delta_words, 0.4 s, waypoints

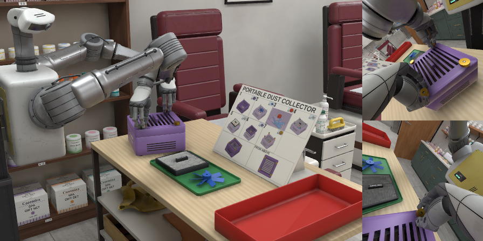R -157 535 1620, 1 100 0, -38 0 -92, 20, tips 16 33 135, 26 67 136, 7 69 136, -11 43 71. L -73 536 1833, -1 100 1, -22 -1 98, 17, tips 16 -34 134, 26 -68 135, 6 -67 135, -11 -46 60. Base. Camera 669, 0 31 95, 100 1 0

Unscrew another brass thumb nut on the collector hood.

R left 1 away 1 ccw 28 close 17t501514496i499494497m500492496r500500497 L right 1 up 1 away 1 tipnear 1 cw 28 open 3t500502500i500498500m500499500r500501501 B500500500
